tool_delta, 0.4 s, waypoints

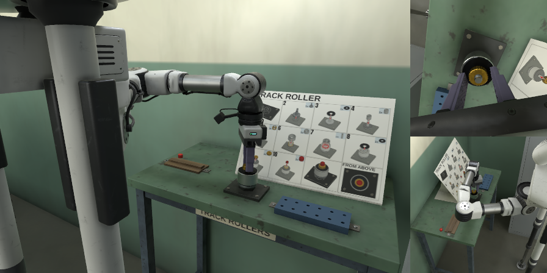R 123 302 733, 1 100 0, -1 0 100, 39. Base. Camera 387, 0 29 96, 100 0 0

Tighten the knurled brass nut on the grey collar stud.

R500500500500500386500
